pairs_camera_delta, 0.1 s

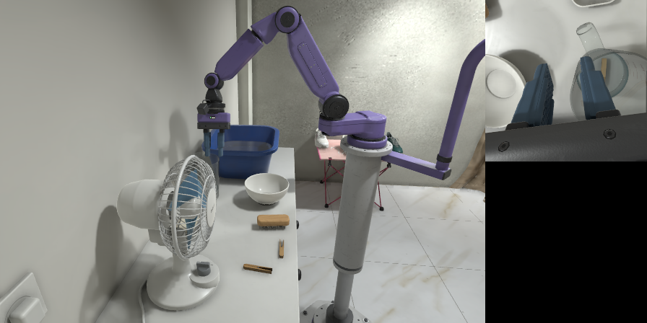R -89 -29 964, -1 99 13, -99 -2 10, 30. Camera 557, -2 -91 -41

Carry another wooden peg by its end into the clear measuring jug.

position x=+30 y=+22 z=-29 rotation rx=-9.0 ry=-1.0 rz=+0.3
